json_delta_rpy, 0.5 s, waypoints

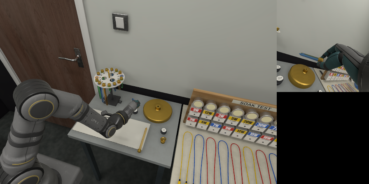R 505 -231 200, 69 -13 -71, 59 -47 66, 1, tips 13 31 104, 13 56 105, 4 34 54. Base. Camera -36 -402 847, 69 21 -69, 30 -95 1

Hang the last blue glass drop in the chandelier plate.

{"arm": {"position": {"x": 87.1, "y": 53.3, "z": 86.0}, "rotation": {"roll": -25.7, "pitch": 5.6, "yaw": 26.1}, "grip": 0.00, "thumb": {"thumb_x": 1.1, "thumb_y": 11.4, "thumb_z": -4.1}, "index": {"index_x": 1.7, "index_y": -13.1, "index_z": -4.1}, "middle": {"middle_x": 0.0, "middle_y": -0.1, "middle_z": 0.0}}}
